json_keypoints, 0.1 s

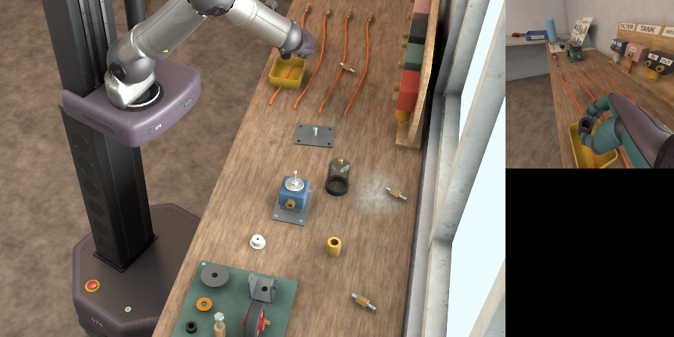R 245 434 96, -53 20 -82, 36 93 -1, 21, tips 15 29 124, 24 65 126, 6 64 124, -10 43 56, -22 42 51. Base. Camera 1037 -911 1179, -39 58 -71, 82 57 1
{"arm": {"points": [309.2, 409.9, 194.1, 237.6, 415.4, 95.8, 252.5, 453.3, 95.6], "thumb": [15.0, 28.9, 124.0], "index": [24.0, 65.2, 126.0], "middle": [6.3, 64.0, 124.4], "ring": [-10.0, 43.3, 55.6], "little": [-21.9, 42.0, 51.1]}, "base": [0.0, 0.0, 0.000]}

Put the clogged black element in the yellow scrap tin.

{"arm": {"points": [306.7, 400.9, 172.2, 237.9, 413.5, 74.0, 247.2, 437.3, 73.8], "thumb": [17.6, 48.2, 117.8], "index": [21.8, 51.4, 121.9], "middle": [6.3, 56.8, 121.4], "ring": [-10.4, 42.7, 55.6], "little": [-21.3, 41.1, 51.3]}, "base": [0.1, 0.0, 0.000]}
